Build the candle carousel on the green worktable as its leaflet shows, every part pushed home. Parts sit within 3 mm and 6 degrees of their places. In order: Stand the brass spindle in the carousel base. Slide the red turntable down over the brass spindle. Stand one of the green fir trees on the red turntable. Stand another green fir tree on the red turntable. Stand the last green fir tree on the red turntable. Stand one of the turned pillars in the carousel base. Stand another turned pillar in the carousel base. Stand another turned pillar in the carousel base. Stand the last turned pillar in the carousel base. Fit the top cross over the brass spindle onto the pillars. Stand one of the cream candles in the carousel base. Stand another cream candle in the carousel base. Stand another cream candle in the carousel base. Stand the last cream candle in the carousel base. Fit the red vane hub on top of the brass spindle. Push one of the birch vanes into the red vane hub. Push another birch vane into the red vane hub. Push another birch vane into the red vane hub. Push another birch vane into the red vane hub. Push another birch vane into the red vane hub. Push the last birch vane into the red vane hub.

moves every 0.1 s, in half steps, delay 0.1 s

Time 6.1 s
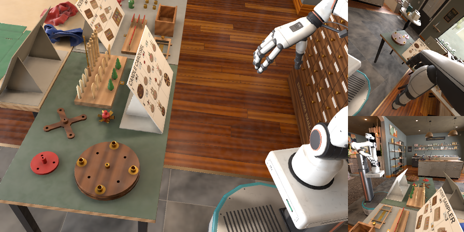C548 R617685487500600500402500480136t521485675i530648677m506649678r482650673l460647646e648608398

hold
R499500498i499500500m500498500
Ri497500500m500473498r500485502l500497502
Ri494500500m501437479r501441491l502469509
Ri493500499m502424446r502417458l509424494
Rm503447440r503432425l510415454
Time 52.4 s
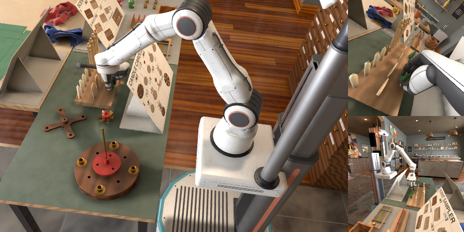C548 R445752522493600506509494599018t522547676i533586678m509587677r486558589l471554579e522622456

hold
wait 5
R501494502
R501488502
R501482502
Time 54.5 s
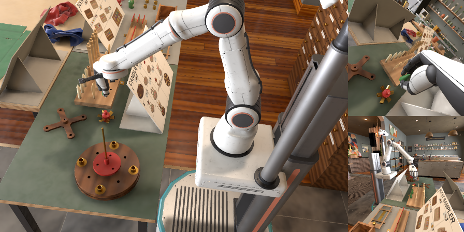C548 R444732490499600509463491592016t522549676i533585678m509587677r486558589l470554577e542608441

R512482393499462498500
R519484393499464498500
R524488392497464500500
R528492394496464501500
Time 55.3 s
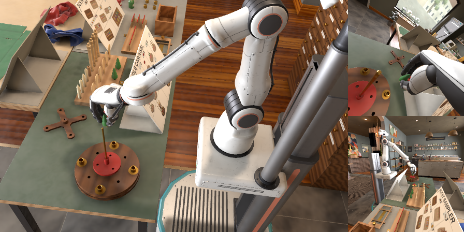C548 R454727442494599508417490556016t522549676i533585678m509587677r486558589l470554577e566602434

R524504417496462498500
R521516423495464496500
R518530436495468496500
R510542463496482498500
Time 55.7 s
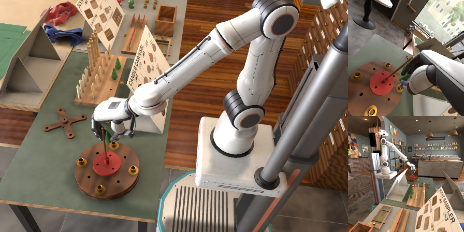C548 R458729426494600506406492534016t522549676i533585678m509587677r486558589l470554577e572602434

R507546485
R503530498496498501500
hold
hold
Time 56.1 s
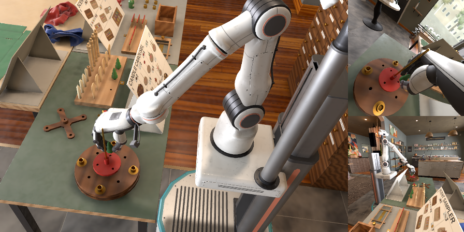C548 R460737421494600504404493525016t522549676i533585678m509587677r486558589l470554577e567602433

R501500502
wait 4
R501498502
R500498503
hold
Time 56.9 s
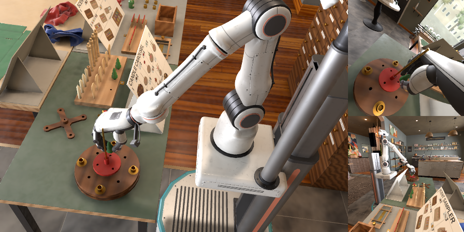C548 R460737421494600504404493526016t522549676i533585678m509587677r486558589l470554577e567602433

R501500502
hold
hold
hold
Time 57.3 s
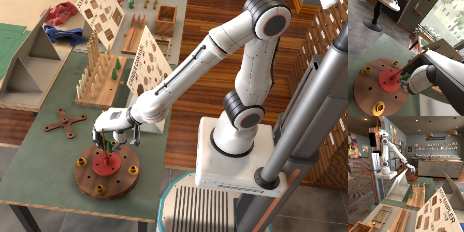C548 R460737421494600504404493526016t522549676i533585678m509587677r486558589l470554577e567602433

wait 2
R500506500495500503500
R503514498491500504500
R506512498
hold
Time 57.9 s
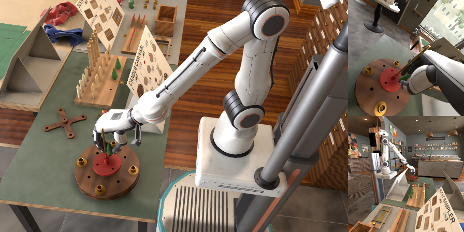C548 R460739420492600500404493526016t522549676i533585678m509587677r486558589l470554577e566602433

R500498500
hold
R500500503
R500506503
R498512504
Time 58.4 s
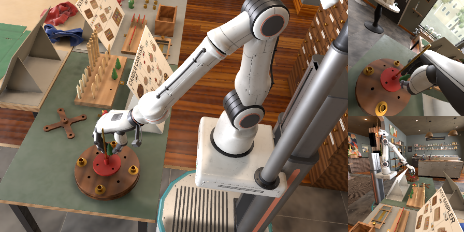C548 R460739420492600500404492526016t522549676i533585678m509587677r486558589l470554577e566602433

R500516503
R503516500
R504510499
R503502500498500501500
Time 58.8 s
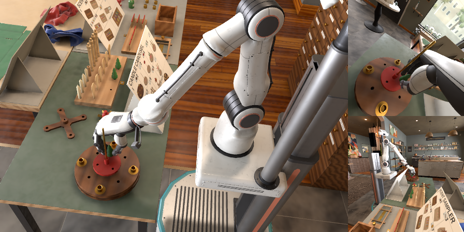C548 R460743420492600499404492526016t522549676i533585678m509587677r486558589l470554577e562603432

hold
hold
Rt500502500
R500498500t500501500m500499500
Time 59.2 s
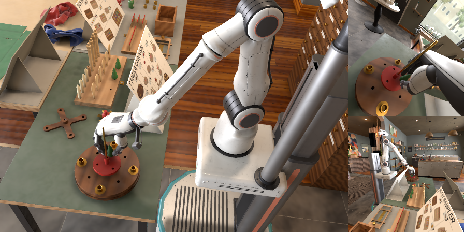C548 R460743420492600499404492526016t522549676i533585678m509588677r486558589l470554577e562603432

Rt500499500i500501500m500501500
Rt500499500i500502500m500502500
R501498502t500498500i500503500m500502500
R501494502t500497500i500503500m500503500
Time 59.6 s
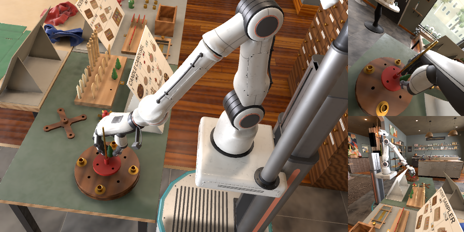C548 R460743420492600499404492526019t522548676i533587678m509589677r486558589l470554577e562603432

R501476502t500494500i500506500m500505500r500500501l500500502
R500458503t500494500m500504500r500500503
R498442504500502500500t500495501l501500503
R497434507502504499500t500497501i500502501r500500503
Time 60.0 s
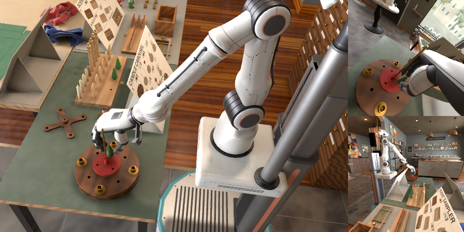C548 R460737421491600499404492526030t521542676i533593678m509594677r486558591l470554579e567602433

R492438520500510497500r500499502l500500502
R483460544499522496500t500499500i500501500r500499502l500500502
R474480567499530496500m500500501l500501502
R473494576501534494500
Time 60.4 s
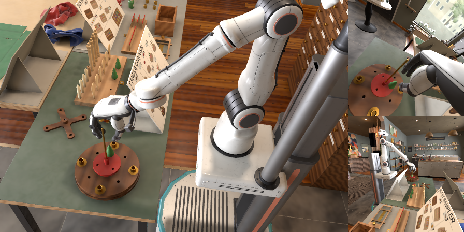C548 R457726427493600500408494538033t521539677i533594678m509594677r486557593l470554582e575602435

R477500578501536494500l500501502
R478504580500538497500
R477504585502538499500l500501502
R478504590503536498500
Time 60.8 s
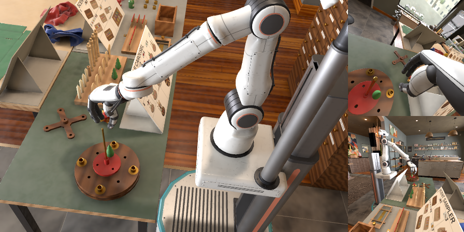C548 R452726444497600500421497561034t521539677i533594678m509594678r486557594l470555584e567602434

R480506593503536498500
R482506599504538499500
R483504600504536499500
R484504602506536501500
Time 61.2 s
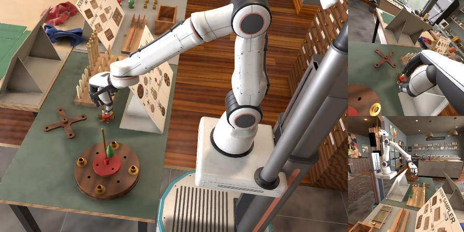C548 R448727465499600501440499580034t521539677i533594678m509594678r486557594l470555585e557603435

R488506607506536501500
R491506607506536501500
R495506607506538501500
R498506604506536501500
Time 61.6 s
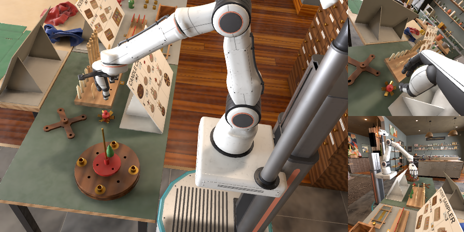C548 R445729487499600502464498593034t521539677i533594678m509594678r486557594l470555585e546606440

R500508603506536501500
R502508602505538504500
R504508598505536504500
R505506597505536504500
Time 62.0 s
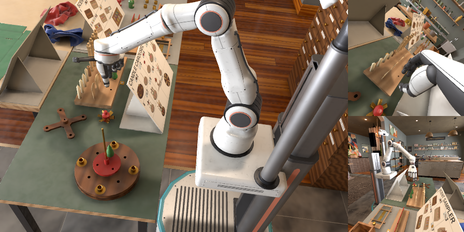C548 R445730509499600503491497600034t521539677i533594678m509594678r486557594l470555585e536611447

R506508594505536504500
R506508591506536505500
R510516589505536507500
R512526585505536507500
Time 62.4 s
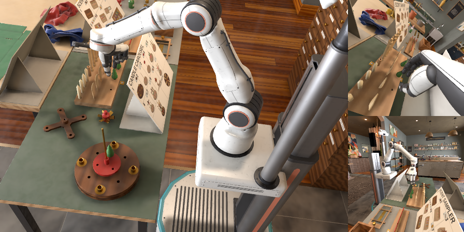C548 R445732527498600505514496599034t521539677i533594678m509594678r486557594l470555585e528617455

R510546569506530505500
R505568538505516504500
R505576514504506502500
R504564502503502500500
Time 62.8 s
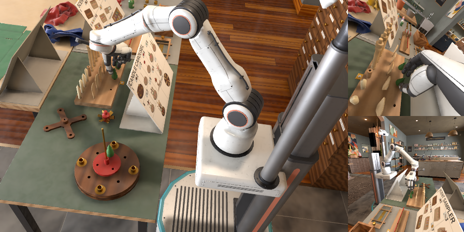C548 R447744542495600507535495593034t521539677i533594678m509594678r486557594l470555585e520626463

R502542499
R500518497
hold
hold
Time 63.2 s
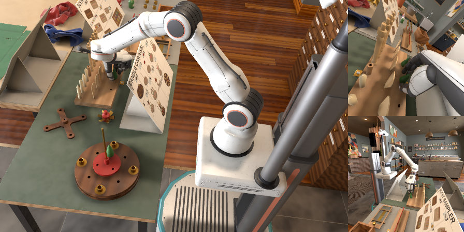C548 R447752542495600508536494593034t521539677i533594678m509594678r486557594l470555585e517630465

hold
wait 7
R500496497t500505500i500495500m500494500
Ri500490500
R502496499t500505500i500495500m500494499
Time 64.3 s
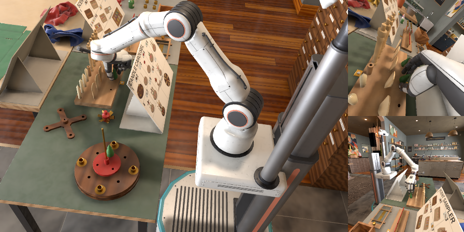C548 R447752542495600508536494593028t521541677i533592678m509591678r486557594l470555585e517630465

Rt500504500i500495500m500495500
Rt500504500
Rt500500499i500499500m499500500
Rt500505498i500499499m500498498r500500498l501500498
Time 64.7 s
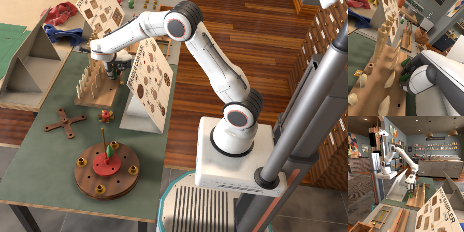C548 R447752542495600508535494593019t522545677i534585678m509586679r486557594l470555585e517630465

Rr500501496l501501497
Rt500506499i500497499m500497499r500500496l501500496
Rr499501496l500501497
Rm500497499l500501497
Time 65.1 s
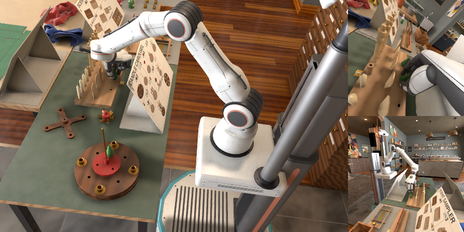C548 R447752542495600508536494593017t522546676i534585677m509586678r486557590l470556581e517630465

hold
Rr500501499
Rl502497498
hold
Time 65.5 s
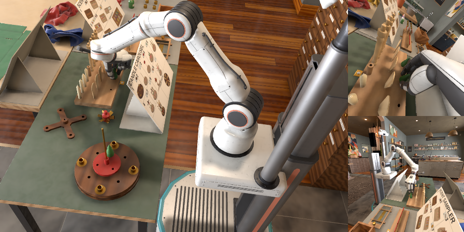C548 R447752542495600508536494593017t522546676i534584677m509586678r486558588l470557579e517630465

hold
hold
Rm500496499
hold
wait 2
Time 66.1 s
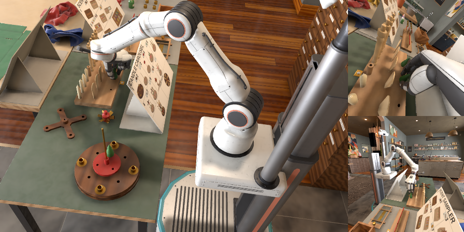C548 R447752542495600508536494593017t522546676i534584677m509585678r486559587l471554578e517630465

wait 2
R500494500
R500488500
R500482500
R502476499
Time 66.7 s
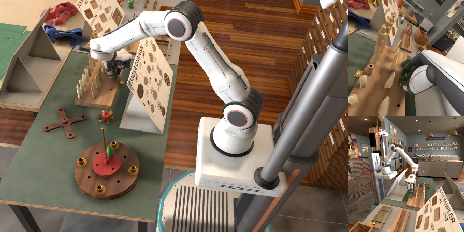C548 R447750542495600508536494593016t521547676i534584677m509585678r486559587l471554578e517630465

R500462493
R496450481503502500500
R487444450506508501500
R479448422507514500500
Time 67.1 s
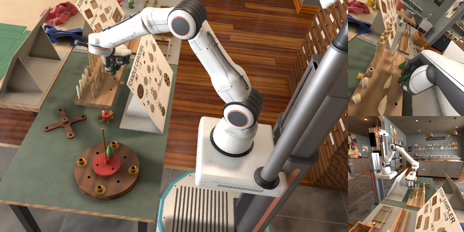C548 R446742539495599509537493593016t521547676i534584677m509585678r486559587l471554578e519626463

R474454405510514500500
R475458400510514500500
R481460398508512501500
R486460397507510503500
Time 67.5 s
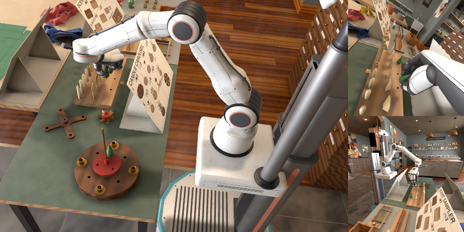C548 R441733522495598517545487588016t521547676i534584677m509585678r486559587l471554578e519624452

R493458397505510504500
R497458399503508505500
R504458399501504504500
R511460399498502504500
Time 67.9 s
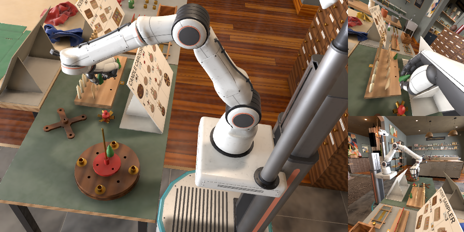C548 R439724500493597522552484584016t521547676i534584677m509585678r486559587l471554578e521620442

R518464398498502504500
R524470399498502504500
R532476396496502505500
R540482398496502505500
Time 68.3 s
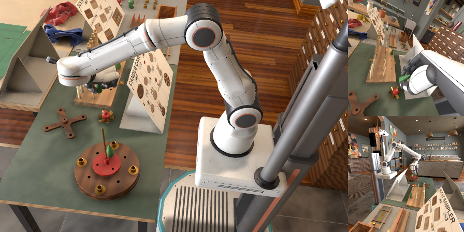C548 R442716478489597523554486583016t521547676i534584677m509585678r486559587l471554578e528615434

R546490403499504506500
R552496401501506509500
R562500404503506508500
R568504410503506508500
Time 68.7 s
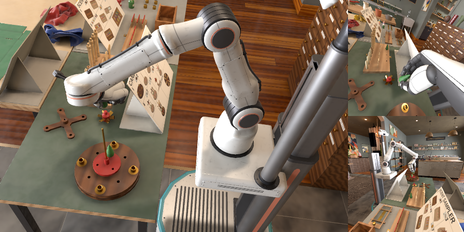C548 R452714454483595525557489581016t521547676i534584677m509585678r486559587l471554578e536610428

R573508413504508509500
R574510415505510507500
R571514417502510503500
R564520417499510498500
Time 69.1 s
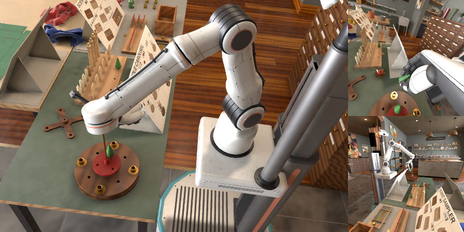C548 R467715435478593530562490578016t521547676i534584677m509585678r486559587l471554578e544608422

R538528416492508489500
R507534417482504478500
R478538427476500473500
R459540443470498472500
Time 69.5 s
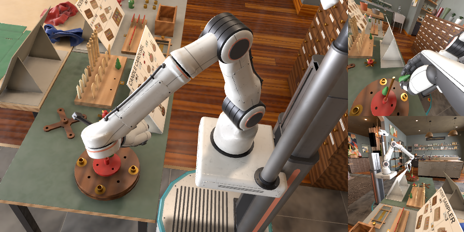C548 R473722416488596525565489576016t521547676i534584677m509585678r486559587l471554578e541610416

R450546457470496475500
R452552470472496481500
R468554483481498491500
R487548495490498497500
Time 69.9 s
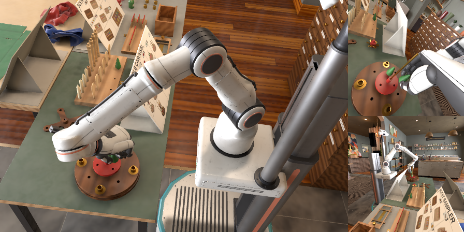C548 R464732406505600506562492578016t521547676i534584677m509585678r486559587l471554577e527619412

R500528500
hold
hold
hold
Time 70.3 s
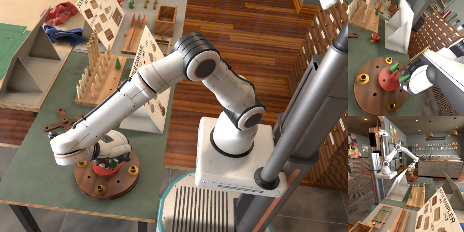C548 R463737406506600504561493579016t521547676i534584677m509585678r486559587l471554578e523622411

hold
hold
R501500504
hold
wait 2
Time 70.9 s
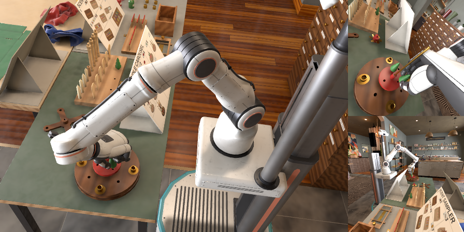C548 R463738406505600504561494579016t521547676i534584677m509585678r486559587l471554578e523622411

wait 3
R501504504
R496508505500500503500
R498506504
R501500502500500500500
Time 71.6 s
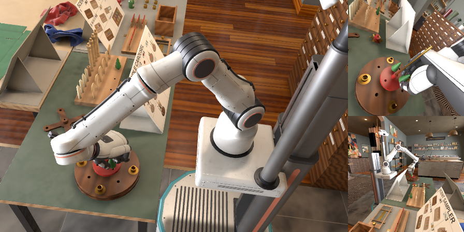C548 R463739406505600504561494579016t521547676i534584677m509585678r486559587l471554578e523622411

hold
hold
hold
R507504503
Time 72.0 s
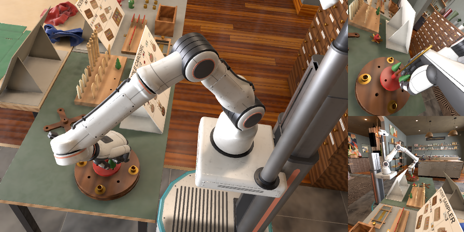C548 R462739406505600504561494579016t521547676i534584677m509585678r486559587l471554578e522623411

R511512502
R508516501
R503516500
hold
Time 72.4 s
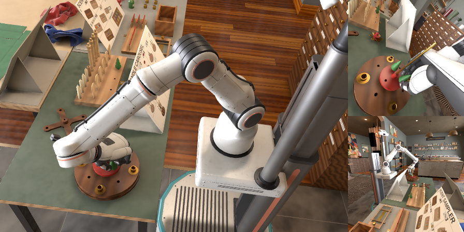C548 R464742406505600504561494579016t521547676i534584677m509585678r486559587l471554578e522623410

R501502502
hold
hold
R505498507500486500500
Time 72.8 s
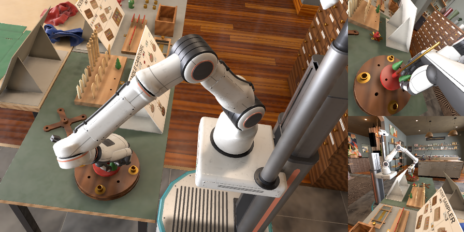C548 R463743406505600504561494579016t521547676i534584677m509585678r486559587l471554578e522623410

R510496510500472500500
R512496513500466500500
R512498513500466500500
R509498513500466500500
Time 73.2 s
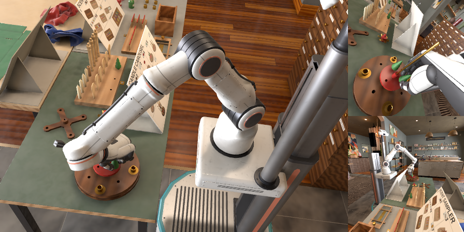C548 R465743408504600505544494590016t521547676i534584677m509585678r486559587l471554578e526620410

R509498513500466500500
R508498514501466502500
R506498515501466502500
R504496517502468499500
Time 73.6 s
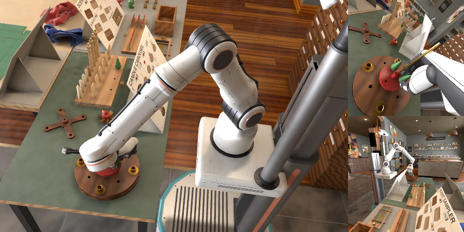C548 R466743411502600506519494598016t521547676i534584677m509585678r486559587l471554578e532616412

R504496517502468499500
R503498515500466500500
R502498516501466502500
R500498517501466502500
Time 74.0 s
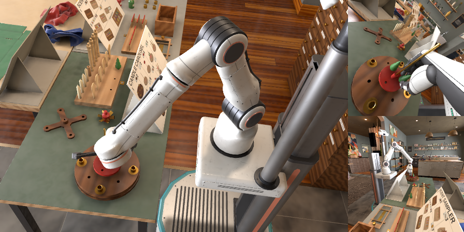C548 R466743414501600506493494600016t521547676i534584677m509585678r486559587l471554578e538612414

R499498516500468500500
R499498516500468500500
R498498514501468502500
R496498515501466502500
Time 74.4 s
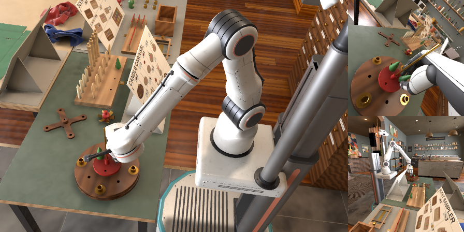C548 R466743417500600507468494595016t521547676i534584677m509585678r486559587l471554578e544609418

R493498515500466500500
R493498515500466500500
R494498512501470502500
R496498508500482503500
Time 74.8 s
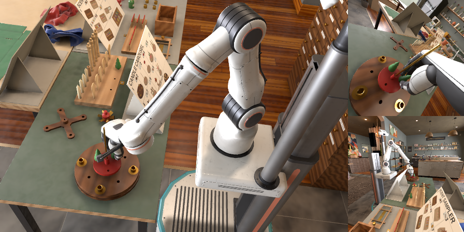C548 R464743419499600507447494585015t521547676i534584677m509584678r486559587l471554578e550606422

hold
hold
hold
R501496502t500502500i500499500m500499500l500499500
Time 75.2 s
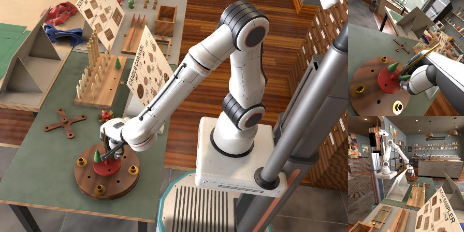C548 R463743420497600506441493580015t521547676i534584677m509584678r486559587l471554577e552605423

Rt501500500i500499500m500499500l500500499
R501496502t500499500i500501500m500501500l500501500
Rt500498500i500502500m500502500l501501500
Rt500498500i500503500m500503500
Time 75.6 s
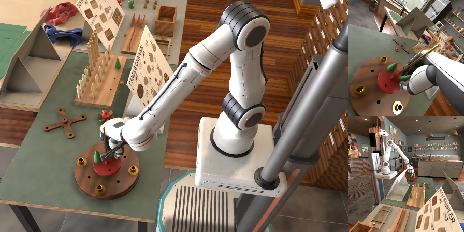C548 R463742420497600506441493580018t522546676i534584677m509585678r486559587l470554577e552605423

R501494502t500497500i500503500m500503500
R501478502t500495500i500507500m500508500r500499502l500500502
R501456502r500500503
R506434505499500498500t500497500i500505501r500500503l500500502
